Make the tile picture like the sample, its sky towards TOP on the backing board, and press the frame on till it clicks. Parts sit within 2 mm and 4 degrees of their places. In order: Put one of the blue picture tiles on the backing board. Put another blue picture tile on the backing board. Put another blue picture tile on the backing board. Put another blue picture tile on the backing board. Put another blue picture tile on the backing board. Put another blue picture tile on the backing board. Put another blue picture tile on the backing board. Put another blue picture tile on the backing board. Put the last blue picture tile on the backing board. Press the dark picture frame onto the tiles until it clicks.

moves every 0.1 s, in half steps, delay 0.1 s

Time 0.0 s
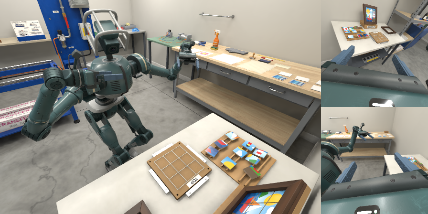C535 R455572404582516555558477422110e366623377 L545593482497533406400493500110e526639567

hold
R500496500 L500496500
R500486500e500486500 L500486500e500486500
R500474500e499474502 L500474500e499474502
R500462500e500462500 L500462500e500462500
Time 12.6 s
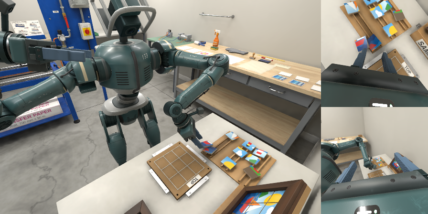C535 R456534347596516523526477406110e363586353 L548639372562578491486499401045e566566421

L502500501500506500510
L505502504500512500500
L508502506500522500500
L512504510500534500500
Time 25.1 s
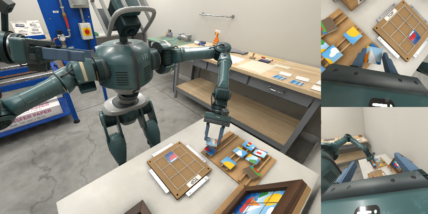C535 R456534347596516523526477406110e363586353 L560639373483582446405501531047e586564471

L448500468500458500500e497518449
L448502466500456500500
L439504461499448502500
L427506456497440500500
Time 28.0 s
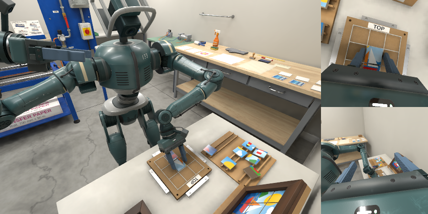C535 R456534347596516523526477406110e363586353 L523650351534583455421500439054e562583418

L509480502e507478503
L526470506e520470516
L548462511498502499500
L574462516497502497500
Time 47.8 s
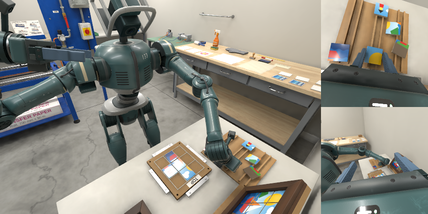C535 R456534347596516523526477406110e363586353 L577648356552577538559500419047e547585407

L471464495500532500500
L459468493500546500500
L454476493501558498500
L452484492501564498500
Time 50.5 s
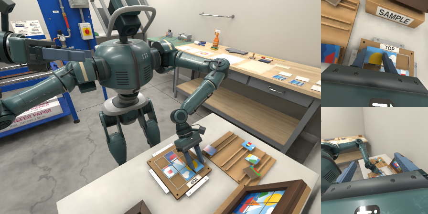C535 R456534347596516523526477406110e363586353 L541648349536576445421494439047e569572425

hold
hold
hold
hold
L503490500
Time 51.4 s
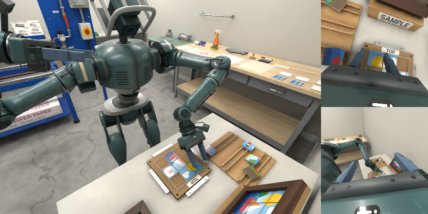C535 R456534347596516523526477406110e363586353 L545644350536576446421494439054e571570427

L601468515506502499500e535468565
L613478517506502499500e531476564
L614488515506502499500e525484559
L617496515506502499500
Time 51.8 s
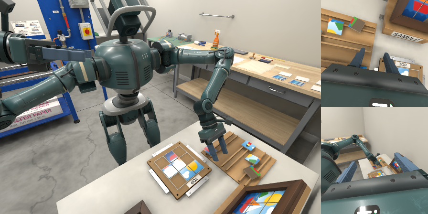C535 R456534347596516523526477406110e363586353 L568638353535578448420496440054e578563440

L615500516507502498500
L614508518508502499500
L611514515508502499500
L592522513
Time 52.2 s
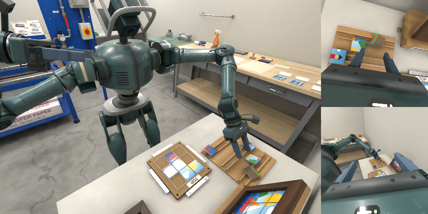C535 R456534347596516523526477406110e363586353 L593639357535581452419500441054e582563451

L571526511e507530508
L542526506
L520522504
L506514499
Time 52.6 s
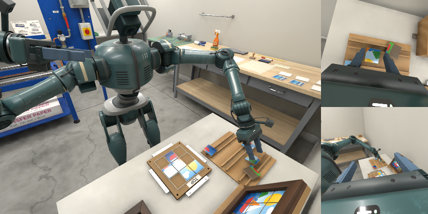C535 R456534347596516523526477406110e363586353 L607644359535581453419501442054e583568453

hold
hold
hold
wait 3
L499510502505498504500
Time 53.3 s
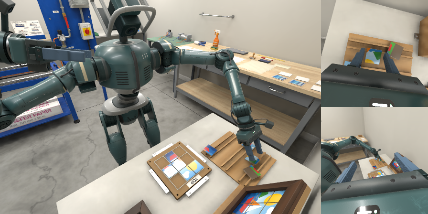C535 R456534347596516523526477406110e363586353 L607645359535581453419501442054e583569453

L497518503509498508500
L496520502508498506500
L497516500
L500512500
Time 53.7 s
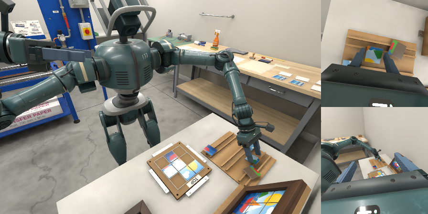C535 R456534347596516523526477406110e363586353 L606649359532584457420501441054e583570450

L502510501
hold
L500502500
hold
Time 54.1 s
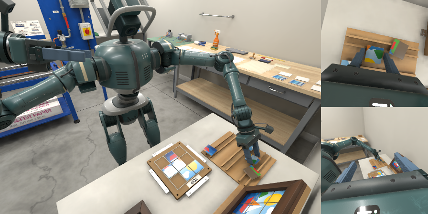C535 R456534347596516523526477406110e363586353 L606650359532584457420501441054e583571450

L500500500500500500491
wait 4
L500500500500500500497
hold
hold
L497490500
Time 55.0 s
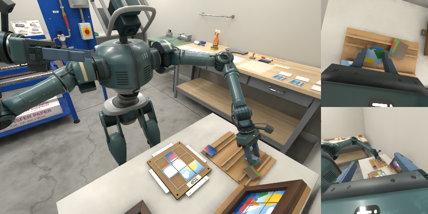C535 R456534347596516523526477406110e363586353 L606650359532584457420501441047e583571450

L490480500500504500500
L476472498502520501500
L460472499502536501500
L450474498502550501500
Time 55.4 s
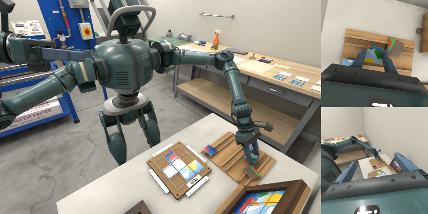C535 R456534347596516523526477406110e363586353 L604647359529585456416501446047e583569452

L443480497503560503500
L443484497506566502500
L443488497504568501500
L444492499504566501500
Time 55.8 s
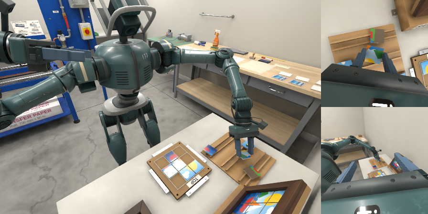C535 R456534347596516523526477406110e363586353 L592642359508586450401501486047e584568456

L445494502506566499500
L445494502504568498500
L445496502503568500500
L445496502504568498500e494506469
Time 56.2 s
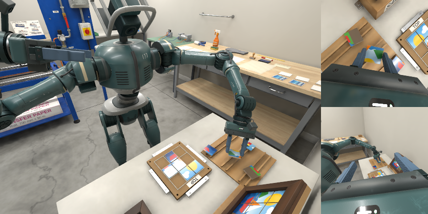C535 R456534347596516523526477406110e363586353 L580640359484588456407501536047e584572455

L446496503503568497500
L448498501503566497500
L448500504503566497500
L448500504503566497500
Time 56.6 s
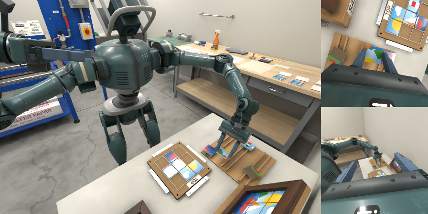C535 R456534347596516523526477406110e363586353 L568640359466589471436500577047e582574448

L449500503503566497500
L451502504501566496500
L449504505501566496500
L451504507501566496500
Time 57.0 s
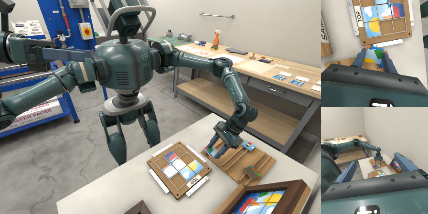C535 R456534347596516523526477406110e363586353 L556640360459591492481500598047e578575438

L452504505499566494500e472496455
L451506504498566496500e470494455
L451508504498564496500
L453510503498564496500
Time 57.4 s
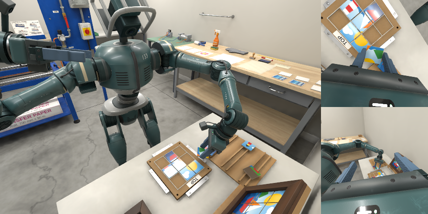C535 R456535346596517523526477406110e363586353 L545641361463592512532500595047e572575428

L453514503498564496500
L456518503497556497500
L463520504498544499500
L476520501498526499500
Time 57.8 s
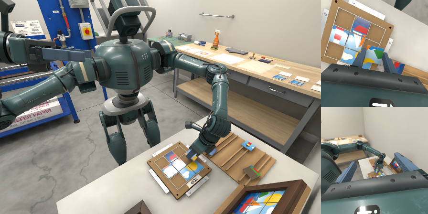C535 R456534347596516523526477406110e363586353 L535644362475594525571500570047e565576419

L487518500498512499500
L493512499
L497504500
hold
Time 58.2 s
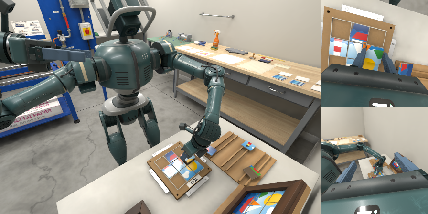C535 R456534347596516523526477406110e363586353 L531648362479594527580500560047e562578417

hold
hold
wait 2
L501502498493500502500
L500506497488500506500
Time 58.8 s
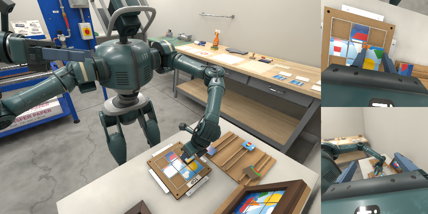C535 R456534347596516523526477406110e363586353 L531648362479594527580500561047e562578417

L500510500491498505500
L500512500496498502507
L498508499
hold
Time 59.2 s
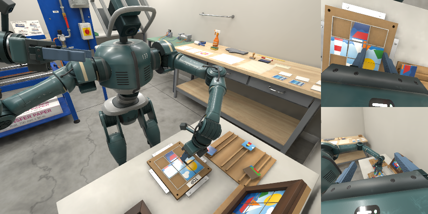C535 R456534347596516523526477406110e363586353 L531650362476595521579506561048e565579420

hold
hold
hold
L502492501
L509480502500498500500
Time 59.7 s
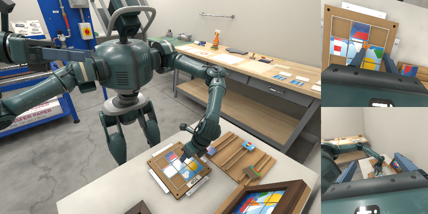C535 R456534347596516523526477406110e363586353 L531650361477595521579506561054e565579420

L526470506502490501500
L545464508503480503500
L568466514506464505500
L586468518509450508500e536482547
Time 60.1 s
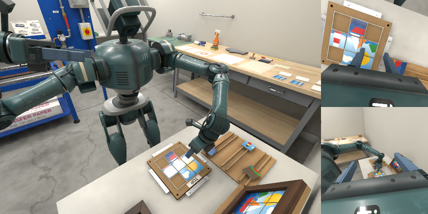C535 R456534347596516523526477406110e363586353 L538643363473594520572506570054e568576423

L595474520511444509500
L595482520510442510500
L595488520507440511500
L595492520507440511500
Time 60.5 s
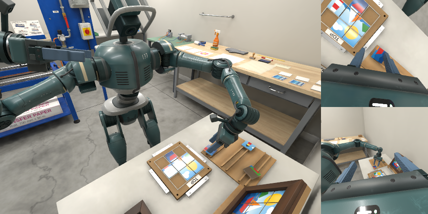C535 R456534347596516523526477406110e363586353 L559638367459590511535504594054e575575434

L595494520506440512500
L596498518503440513500
L599500518501440511500
L597504520500442513500
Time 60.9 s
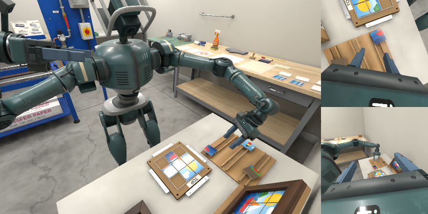C535 R456534347596516523526477406110e363586353 L580637372449586492489502599054e580577444

L596508518500442513500
L593516519498444512500
L580520516495454509500
L564524513498466506500
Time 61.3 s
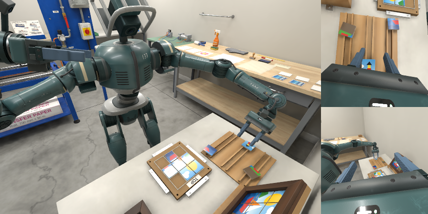C535 R456534347596516523526477406110e363586353 L601639376449581469448500586054e582580450

L538522507497482503500
L516520503
hold
L500502500501500498500
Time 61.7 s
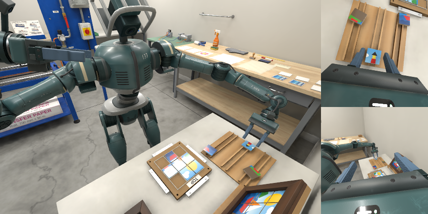C535 R456534347596516523526477406110e363586353 L608644378451579462439500579054e581584449

L500500500
hold
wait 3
L499510502501502498500
L499520502505502497500
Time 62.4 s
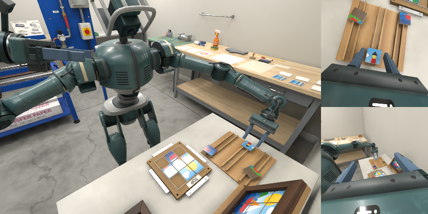C535 R456534347596516523526477406110e363586353 L608644378452579462438500579054e581584449

L499522502
L499520502
L500516500
L500510500
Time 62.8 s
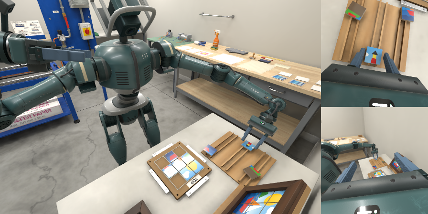C535 R456534347596516523526477406110e363586353 L608648378453581465439499579054e581586448

L500504500
hold
hold
L500500500500500500491
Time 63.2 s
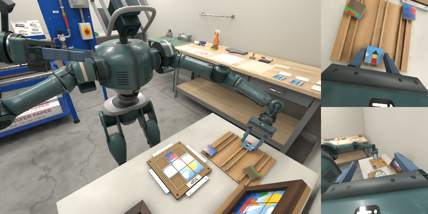C535 R456534347596516523526477406110e363586353 L608649378453581465439499579054e580587447

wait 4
L500500500500500500497
hold
hold
L497492497
L491482495500498500500
